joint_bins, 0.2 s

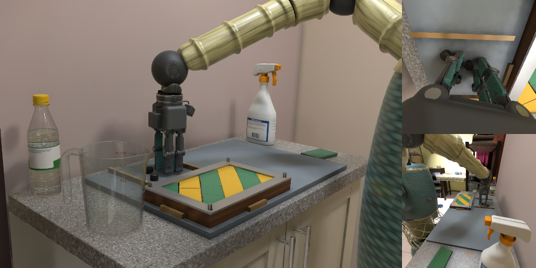R joints 126 4 59 97 -52 -63 -17, 653 188 38, -1 1 -100, -100 0 1, 32. Torso joints 478. Camera -199 655 339, 81 -54 -23, -54 -84 3

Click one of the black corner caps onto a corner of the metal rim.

128 128 128 128 128 128 128 17 128
